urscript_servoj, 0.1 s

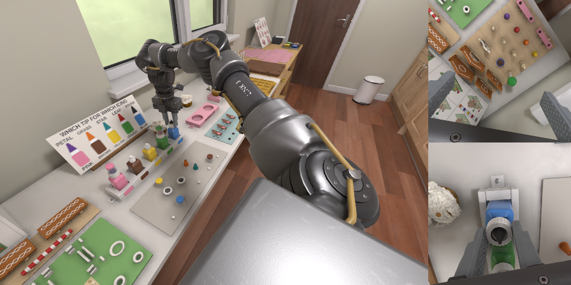R joints 106 33 -125 53 -78 26 0, 636 -453 105, 0 0 -100, -95 -31 0, 32. L joints 156 37 -132 115 -75 46 -159, 421 320 332, 0 0 -100, -72 69 1, 110. Torso joints 677. Base. Camera 101 -67 554, 45 -59 -67, -79 -61 0
servoj([1.8584, 0.5707, -2.1811, 0.9169, -1.3557, 0.4595, 0.0050]) # right
rq_move(181) # right
servoj([2.7249, 0.6478, -2.3097, 2.0101, -1.3044, 0.8031, -2.7746]) # left
rq_move(0) # left
set_torso([0.677])
set_base([0.000, 0.000, 0.0000])

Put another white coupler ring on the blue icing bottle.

servoj([1.8582, 0.5757, -2.1728, 0.9192, -1.3555, 0.4541, 0.5995]) # right
rq_move(196) # right
servoj([2.7259, 0.6461, -2.3097, 2.0078, -1.3056, 0.8052, -2.7762]) # left
set_torso([0.676])
